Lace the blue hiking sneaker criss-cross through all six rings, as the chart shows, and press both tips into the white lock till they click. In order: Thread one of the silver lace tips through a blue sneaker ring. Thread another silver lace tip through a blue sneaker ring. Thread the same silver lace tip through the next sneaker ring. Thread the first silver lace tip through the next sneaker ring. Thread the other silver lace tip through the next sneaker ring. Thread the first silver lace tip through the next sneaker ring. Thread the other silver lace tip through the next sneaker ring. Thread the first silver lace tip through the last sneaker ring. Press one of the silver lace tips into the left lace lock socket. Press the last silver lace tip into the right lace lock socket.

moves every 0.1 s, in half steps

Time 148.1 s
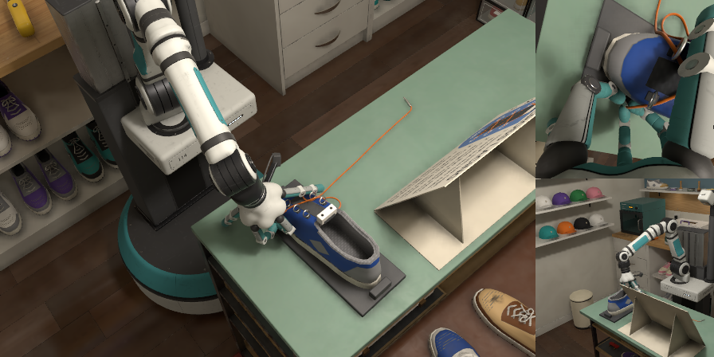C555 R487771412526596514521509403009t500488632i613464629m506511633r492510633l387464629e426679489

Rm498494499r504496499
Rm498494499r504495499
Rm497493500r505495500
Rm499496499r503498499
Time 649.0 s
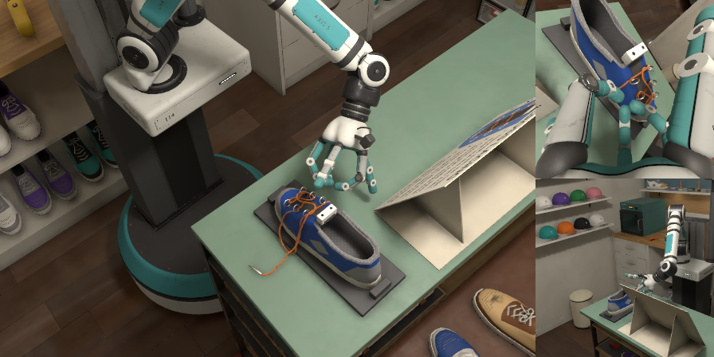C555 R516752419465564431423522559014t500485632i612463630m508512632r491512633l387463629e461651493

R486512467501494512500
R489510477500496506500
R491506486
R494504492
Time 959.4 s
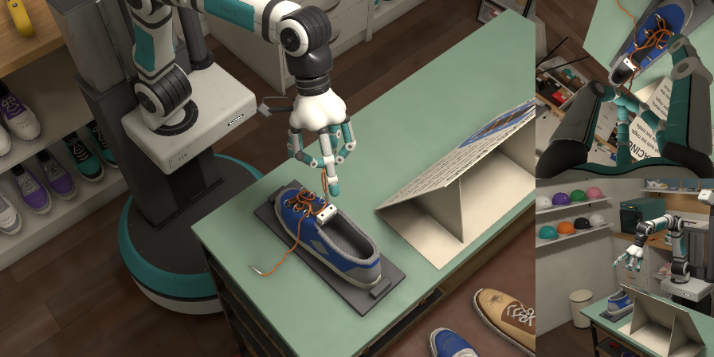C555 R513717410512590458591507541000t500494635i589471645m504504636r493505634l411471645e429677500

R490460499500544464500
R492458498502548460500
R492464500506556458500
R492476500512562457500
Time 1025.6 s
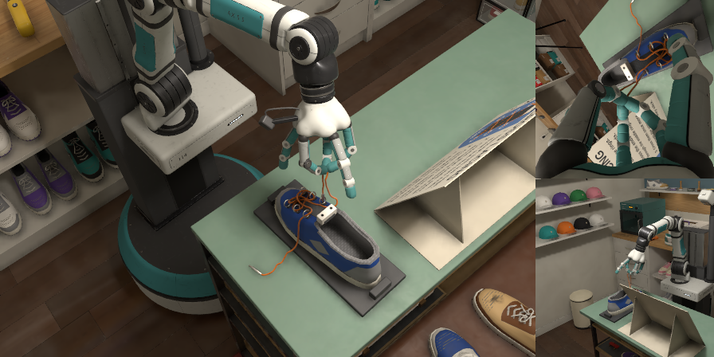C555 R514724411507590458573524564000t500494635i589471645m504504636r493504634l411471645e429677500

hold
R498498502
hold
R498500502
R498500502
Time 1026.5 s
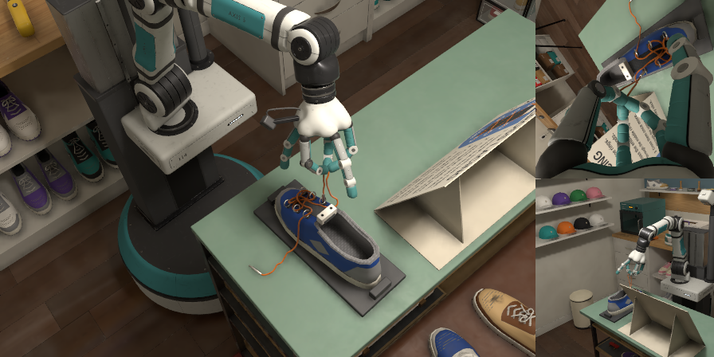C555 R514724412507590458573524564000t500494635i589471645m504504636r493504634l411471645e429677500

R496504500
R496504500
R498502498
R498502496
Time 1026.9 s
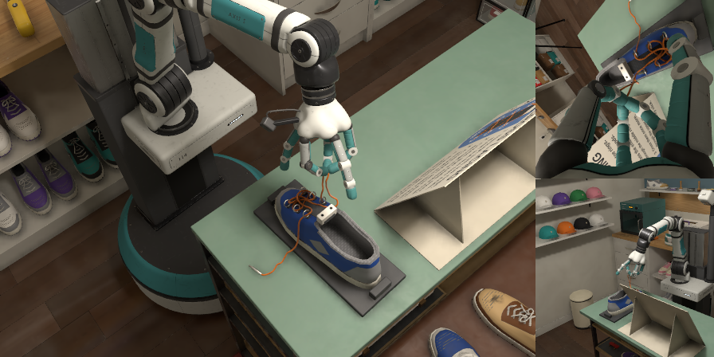C555 R514726411507590458573524564000t500494635i589471645m504504636r493504634l411471645e429677500

R496502496
R496502496
R496502496
R496502494
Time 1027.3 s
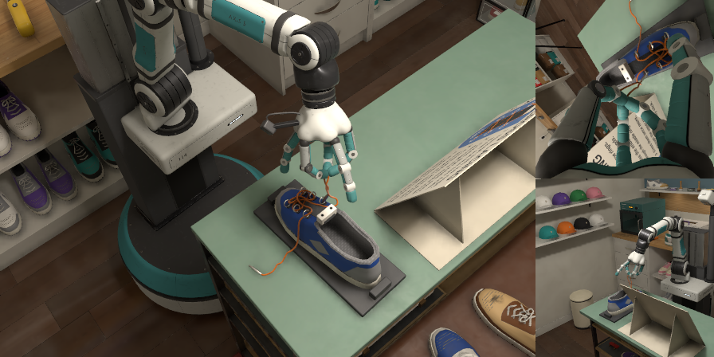C555 R514727411507590458573524564000t500494635i589471645m504504636r493504634l411471645e430677500

R496502494
R496502494502504496500
R496502494504506494500
R494500492504510494500
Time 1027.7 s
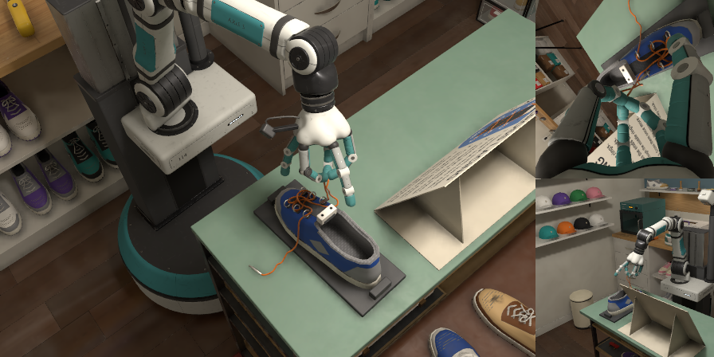C555 R514728409508591459575522562000t500494635i589471645m504504636r493504634l411471645e430678499

R494500492504512492500
R494500492506512492500
R494500494506510492500
R494500494504508494500
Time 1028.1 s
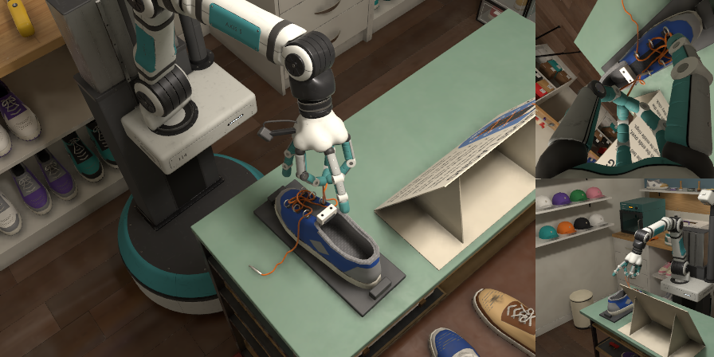C555 R513728408509592461581516557000t500494635i589471645m504504636r493504634l411471645e430678498

R496500496502506496500
hold
R496498500
hold
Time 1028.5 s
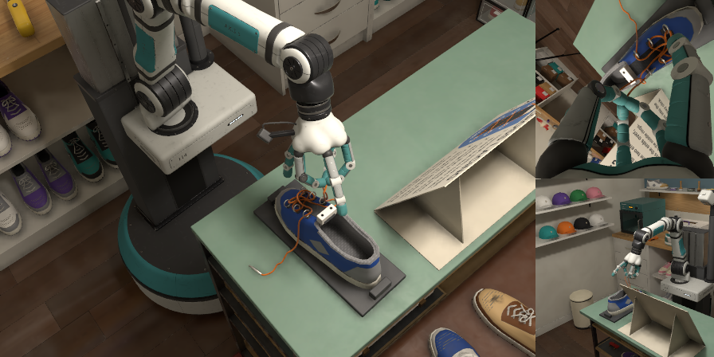C555 R513728407510592462583513554000t500494635i589471645m504504636r493504634l411471645e430678498

hold
hold
hold
hold
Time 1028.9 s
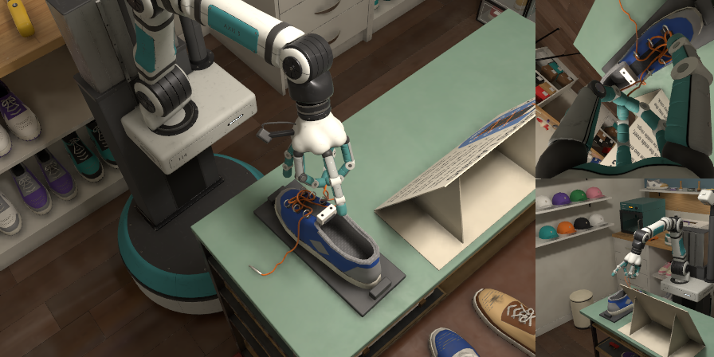C555 R513728407510592462583513554000t500494635i589471645m504504636r493504634l411471645e430678498

hold
hold
hold
hold
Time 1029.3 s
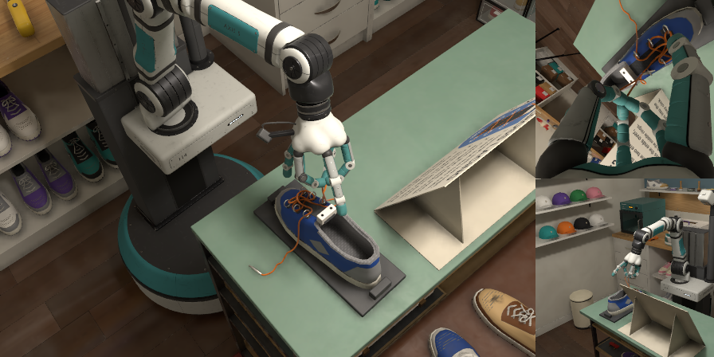C555 R513728407510592462583513554000t500494635i589471645m504504636r493504634l411471645e430678498

hold
hold
hold
R496498500500504498500
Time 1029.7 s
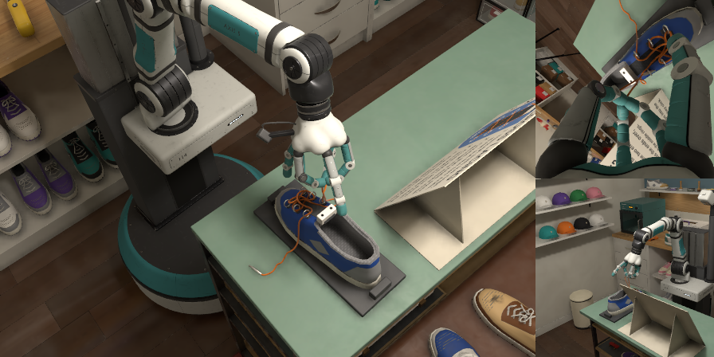C555 R513728407510592462583513554000t500494635i589471645m504504636r493504634l411471645e430678498

R496498500500508496500
R494498498500512492500
R494500498501518488500
R492500498501520486500
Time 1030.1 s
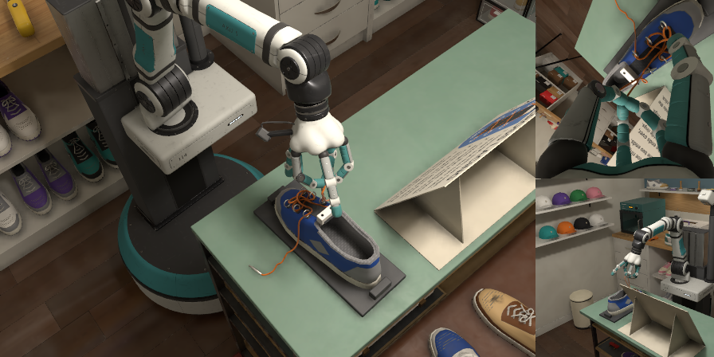C555 R513728407511591461587509548000t500494635i589471645m504504636r493504634l411471645e429677499

R492502498499522486500
R494500496499522486500
R494500498501520486500
R492500498501520486500
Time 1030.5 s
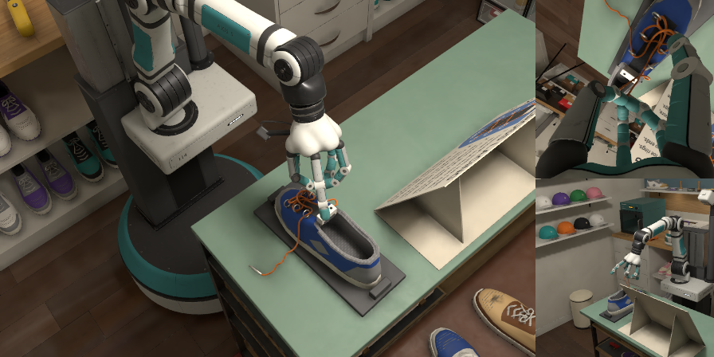C555 R512729406515590459595500533000t500494635i589471645m504504636r493504634l411471645e427677500

R492500496501522486500
R492500496501522486500
R492500498501520486500
R492500498501520484500
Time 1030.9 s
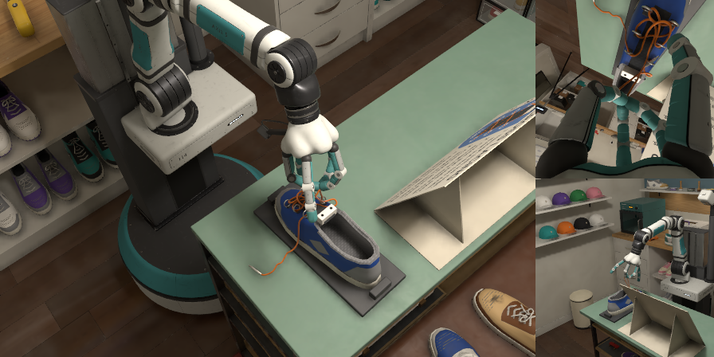C555 R511729405517589458598489517000t500494635i589471645m504504636r493504634l411471645e425676502

R494502496501518486500
R494500496499516488500
R494502496499512490500
R496502496500510492500
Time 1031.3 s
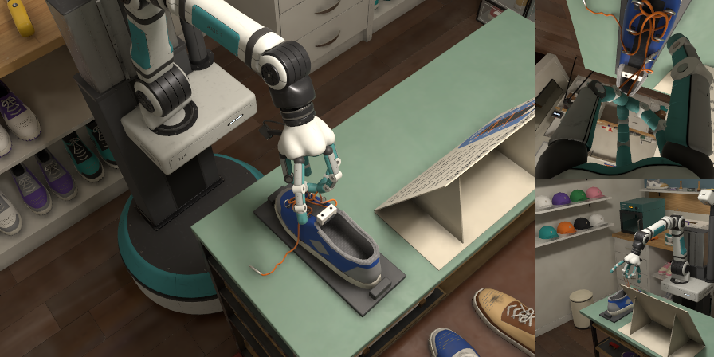C555 R510730405520587455598479503000t500494635i589471645m504504636r493504634l411471645e423676503

R496500494498508494500
R496500494498506494500
R494502496498508492500
R494502496498508492500
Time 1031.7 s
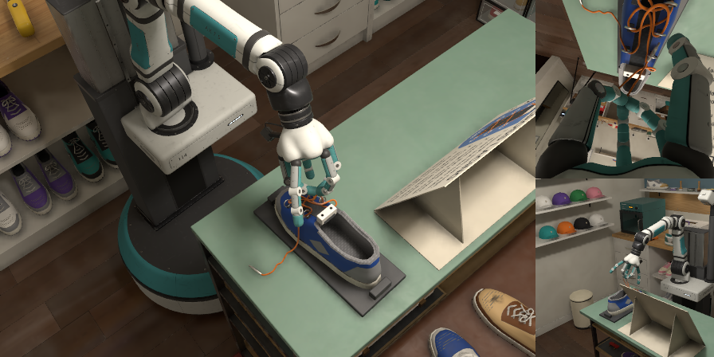C555 R510731403522585453596473497000t500494635i589471645m504504636r493504634l411471645e422676504

R496500494498506494500
R496502494498506494500
R496502494498506494500
R494500494498506494500
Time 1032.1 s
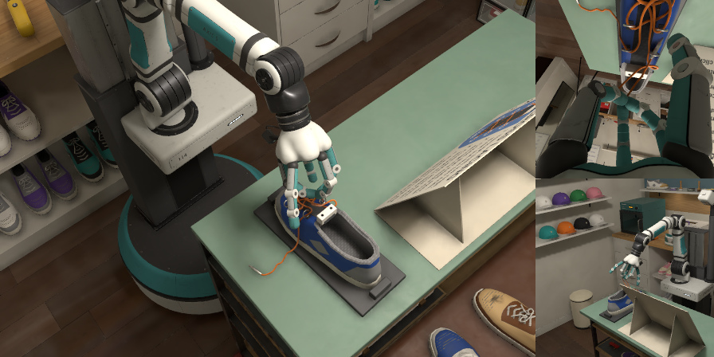C555 R509731402524583450595469493000t500494635i589471645m504504636r493504634l411471645e422676505

R494502494498504494500
R496504494496498494500
R496504492494494496500
R494504492494492498500
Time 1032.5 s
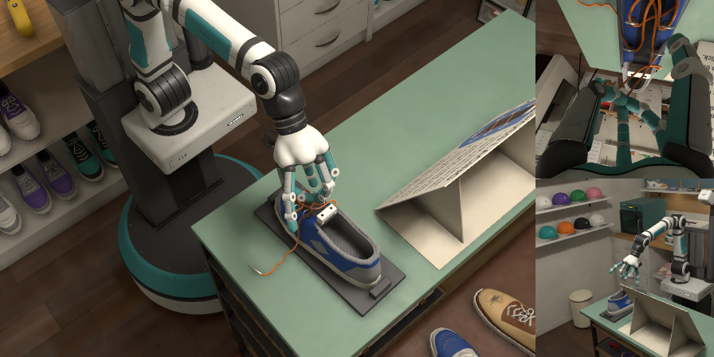C555 R509732400527581447593465494000t500494635i589471645m504504636r493504634l411471645e420676506

R494506492494490498500
R495504490494490496500
R495504490494490498500
R496504492494490498500
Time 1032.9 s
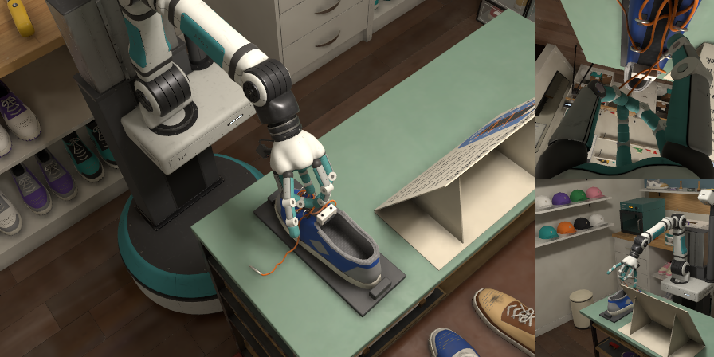C555 R508734398532578446593463502000t500494635i589471645m504504636r493504634l411471645e419676506

R496504492494490498500
R496504494496494498500
R496502496498496498500
hold
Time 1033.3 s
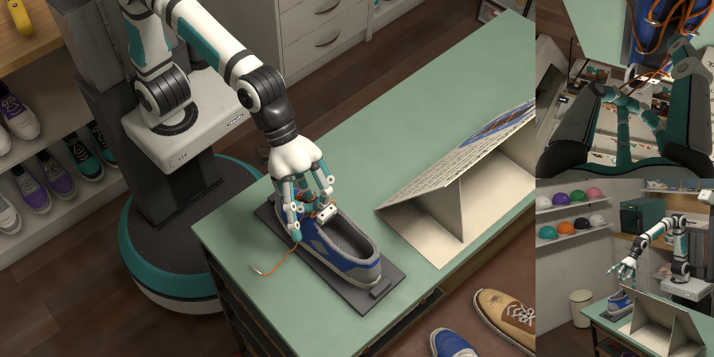C555 R508735397536576446592463509000t500494635i589471645m504504636r493504634l411471645e419675507

hold
hold
hold
hold
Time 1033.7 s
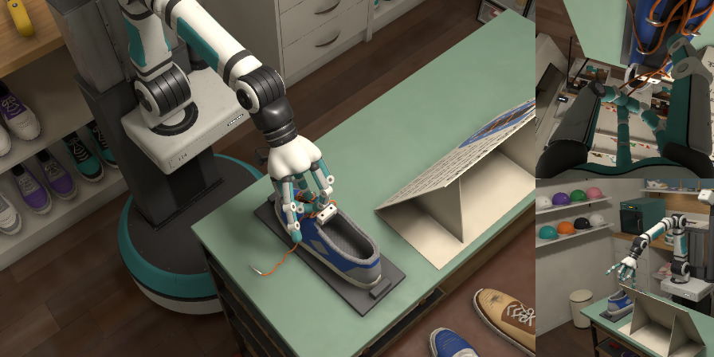C555 R508735397536576446592463510000t500494635i589471645m504504636r493504634l411471645e419675507

R498498500498502500500
R498500500498506500500
R496500498500510500500
R496500496498512500500
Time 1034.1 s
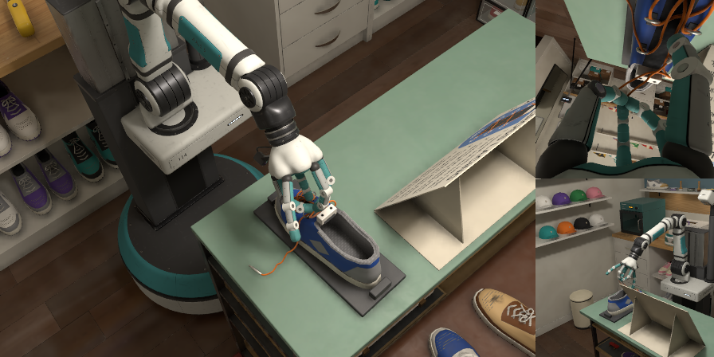C555 R508735397534575444593463506000t500494635i589471645m504504636r493504634l411471645e419675507

R496500496498514500500
R496500498498516500500
R496500498500514498500
R494500498502514498500
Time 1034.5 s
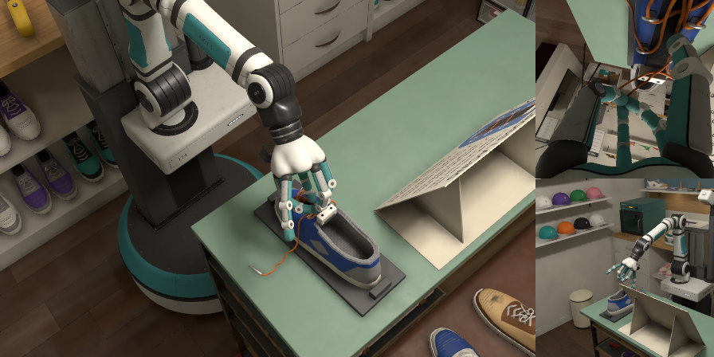C555 R507735396528575439593463496000t500494635i589471645m504504636r493504634l411471645e420676506

R494502498504514500500
R494504498504514500500
R494504498506514500500
R496502500506512500500
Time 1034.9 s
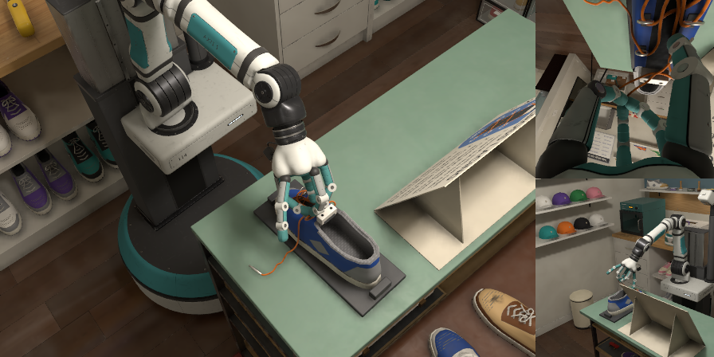C555 R506736395521577439592463485000t500494635i589471645m504504636r493505634l411471645e421676505

R496502500506510500500
R496504500508508500500
R496504500508508500500
R498504498506506500500
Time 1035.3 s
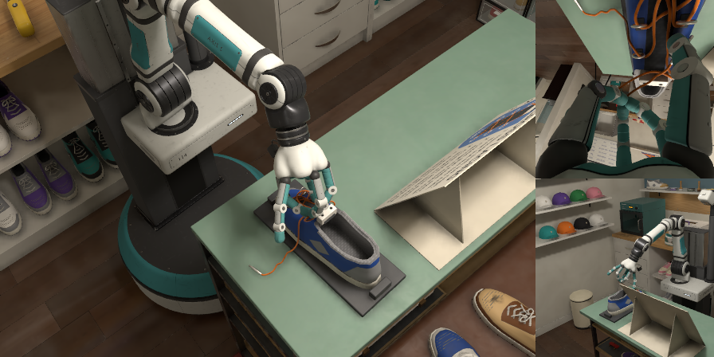C555 R506738395517580442590464477000t500494635i589471645m504504636r493505634l411471645e423676503

R498502500504504498500
R498500500504502498500
hold
R498500500
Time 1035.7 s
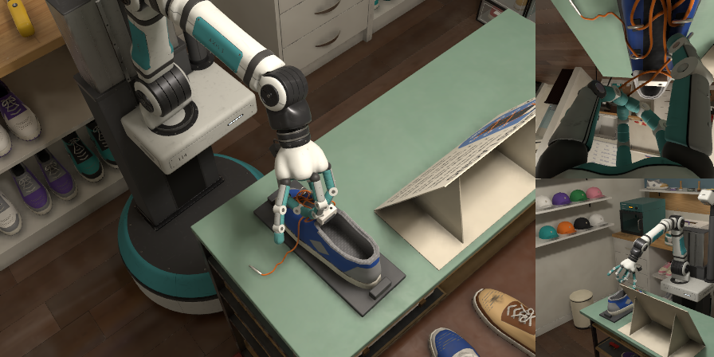C555 R506738395517581444589464474000t500494635i589471645m504504636r493505634l411471645e424676502

hold
hold
hold
hold
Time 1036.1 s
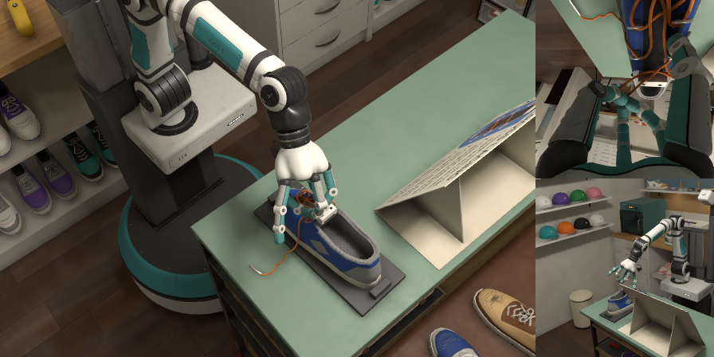C555 R506738395517581444589464474000t500494635i589471645m504504636r493505634l411471645e424676502

hold
hold
hold
hold
R498498500500500502500
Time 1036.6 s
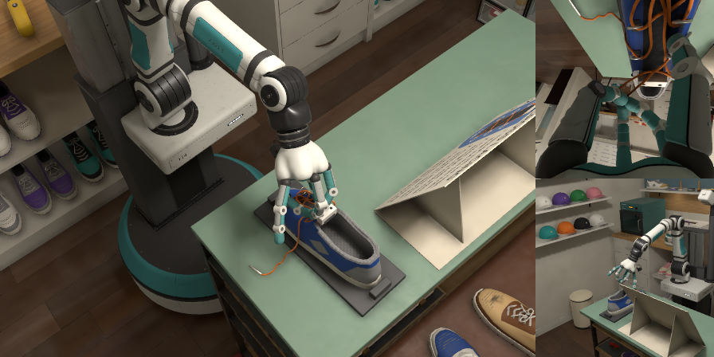C555 R506738395517581444589464474000t500494635i589471645m504504636r493505634l411471645e424676502

R498496500502500504500
R500496498504500508500
R502496498507498510500
R504496498507498510500
